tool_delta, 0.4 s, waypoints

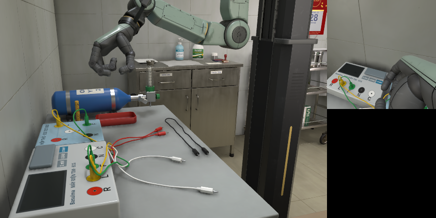R -132 140 784, 22 85 -48, -95 8 -29, 9, tips 22 36 128, 23 76 131, 7 52 90, -14 48 79. Base. Camera 385, 0 29 96, 100 0 0

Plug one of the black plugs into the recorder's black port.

R510503506500504501501t500500500i500500500m500500500r500499500 B500500500
